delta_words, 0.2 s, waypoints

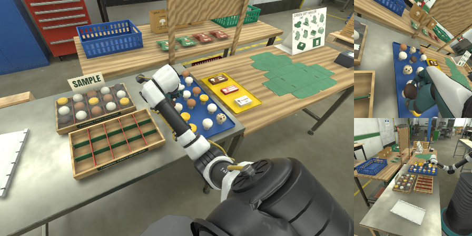R -21 517 575, 0 100 -1, 20 1 98, 25, tips 15 18 124, 16 72 125, 6 44 67, -10 41 59, -21 41 54. Base. Head -43 46. Camera 1471, 1 73 68, 100 -1 0

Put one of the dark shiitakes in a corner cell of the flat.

R left 48 near 3 ccw 9 close 15t501506499i501494499m500500500r499501500l500500500 B500500500 E501500
